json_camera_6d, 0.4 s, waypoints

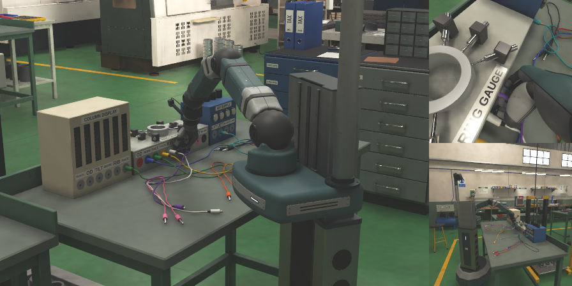R -137 34 2494, -55 83 10, 52 25 81, 0, tips 15 37 104, 18 57 108, 7 45 62. Base. Camera 767, 0 -96 -28
{"arm": {"position": [-0.137, 0.034, 2.494], "rotation": [-0.653, -0.496, 0.572, 0.523, 0.250, 0.815], "gripper": 0.000, "thumb": [0.015, 0.037, 0.104], "index": [0.018, 0.057, 0.108], "middle": [0.007, 0.045, 0.062]}, "base": [0.000, 0.000, 0.000]}

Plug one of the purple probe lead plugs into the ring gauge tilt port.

{"arm": {"position": [-0.139, 0.033, 2.495], "rotation": [-0.663, -0.496, 0.560, 0.513, 0.243, 0.823], "gripper": 0.000, "thumb": [0.017, 0.048, 0.098], "index": [0.021, 0.044, 0.100], "middle": [0.007, 0.045, 0.062]}, "base": [0.000, 0.000, 0.000]}
